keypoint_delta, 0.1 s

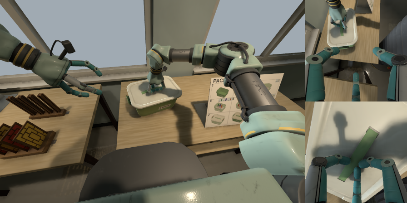R 12 451 487, -4 99 11, 35 12 -93, 19, tips 0 -23 132, 10 10 130, -11 10 130. L -217 252 292, 57 79 25, 62 -21 -75, 92, tips 0 54 146, 46 -27 147, -47 -27 147. Base. Head -9 49. Camera 1393, 0 75 66, 100 0 0

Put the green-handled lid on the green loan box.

R478504465505503482495498509t500510495i495493496m505493496 L499500500504499497498501503t500500500i500500500m500500500 B500500500
